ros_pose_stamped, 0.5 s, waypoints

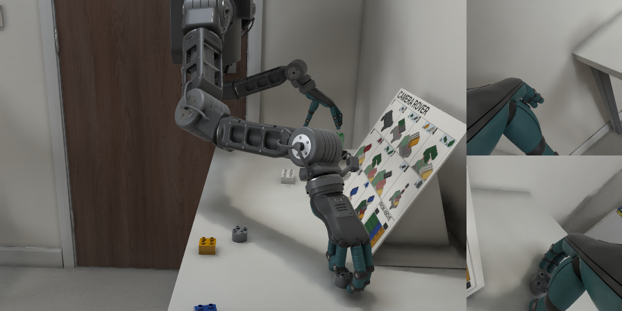R 414 -794 19, -1 1 -100, 52 -86 -2, 52, tips 15 12 124, 24 79 125, 6 80 125, -10 40 66. L 360 232 41, 1 0 -100, -100 0 -1, 96, tips 15 12 123, 21 -106 124, 4 -106 125, -13 -107 122. Base. Camera 359 -1556 449, -17 94 -29, 98 18 1
right_pose: {position: {x: 0.4144, y: -0.7939, z: 0.0193}, orientation: {x: -0.963, y: -0.268, z: 0.005, w: 0.007}}
right_gripper: {position: 0.0521}
right_thumb: {thumb_x: 0.0149, thumb_y: 0.0125, thumb_z: 0.1244}
right_index: {index_x: 0.0239, index_y: 0.0792, index_z: 0.1254}
right_middle: {middle_x: 0.0062, middle_y: 0.0800, middle_z: 0.1251}
right_ring: {ring_x: -0.0100, ring_y: 0.0398, ring_z: 0.0664}
left_pose: {position: {x: 0.3604, y: 0.2318, z: 0.0409}, orientation: {x: -0.708, y: 0.706, z: -0.001, w: 0.003}}
left_gripper: {position: 0.0960}
left_thumb: {thumb_x: 0.0150, thumb_y: 0.0120, thumb_z: 0.1231}
left_index: {index_x: 0.0211, index_y: -0.1057, index_z: 0.1242}
left_middle: {middle_x: 0.0040, middle_y: -0.1062, middle_z: 0.1253}
left_ring: {ring_x: -0.0126, ring_y: -0.1069, ring_z: 0.1215}
base: {forward: 0.0000, left: 0.0000, turn_left: 0.000}

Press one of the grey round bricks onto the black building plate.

right_pose: {position: {x: 0.4145, y: -0.7942, z: 0.0198}, orientation: {x: -0.963, y: -0.268, z: 0.005, w: 0.006}}
right_gripper: {position: 0.0371}
right_thumb: {thumb_x: 0.0152, thumb_y: 0.0209, thumb_z: 0.1241}
right_index: {index_x: 0.0237, index_y: 0.0724, index_z: 0.1250}
right_middle: {middle_x: 0.0062, middle_y: 0.0731, middle_z: 0.1247}
right_ring: {ring_x: -0.0100, ring_y: 0.0405, ring_z: 0.0666}
left_pose: {position: {x: 0.3605, y: 0.2317, z: 0.0409}, orientation: {x: -0.708, y: 0.706, z: -0.001, w: 0.003}}
base: {forward: 0.0001, left: 0.0000, turn_left: 0.000}
